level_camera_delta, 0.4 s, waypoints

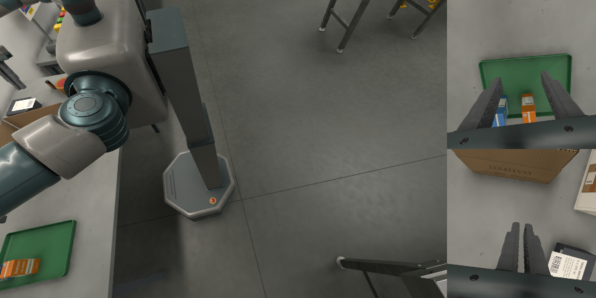R -1011 592 694, 9 96 -25, -94 0 -33, 8. L -835 637 85, 0 100 0, 97 0 26, 65. Base. Camera 840, -5 88 48, 100 5 0

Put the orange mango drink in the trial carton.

R500500500500500500501 L533526377499504500506 B500500500
